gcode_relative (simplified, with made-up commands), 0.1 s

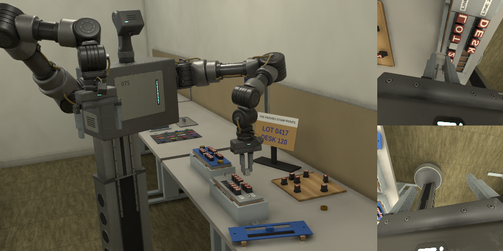R 420 -319 429, 0 0 -100, 0 -100 0, 110. L 427 265 144, 0 0 -100, -38 -92 0, 18. Base. Camera 1559 -852 750, -77 58 -26, 61 79 -6

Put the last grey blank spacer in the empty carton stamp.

T2 G91 G1 X-5.9 Y-15.1 Z-1.3 A0.0 B0.1 C0.4 S10.2
